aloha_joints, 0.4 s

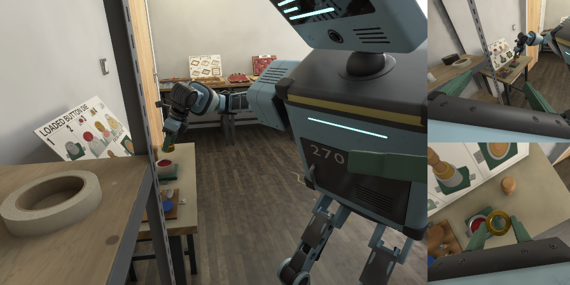R joints -6 70 49 131 62 -103 -111, 357 -531 95, 26 -30 -92, -75 -66 0, 50. L joints 72 60 -17 131 120 -50 133, 406 145 314, 20 -96 -17, -90 -12 -42, 110. Torso joints 388. Base. Camera 682 225 449, -53 -75 -40, -80 59 -5
[1.254, 1.052, -0.291, 2.286, 2.091, -0.874, 2.329, 1.00, -0.113, 1.226, 0.860, 2.287, 1.090, -1.796, -1.937, 0.46, 0.388, 0.000, 0.000, 0.000]

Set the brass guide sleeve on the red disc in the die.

[1.253, 1.052, -0.290, 2.287, 2.091, -0.873, 2.329, 1.00, -0.089, 1.385, 0.716, 2.327, 1.132, -1.716, -1.723, 0.38, 0.388, 0.000, 0.000, 0.000]
